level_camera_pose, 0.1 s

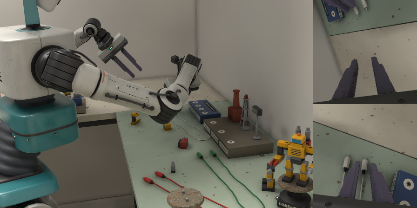R 40 514 1519, -26 78 58, 91 0 41, 23. L -109 394 1641, 61 77 17, -78 63 -5, 31. Base. Camera 1348, -2 31 95, 100 5 0
R510628630474578558591500541023 L473598660561577517422563495031 B500500500

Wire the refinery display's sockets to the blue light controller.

R509632632474578558591500540023
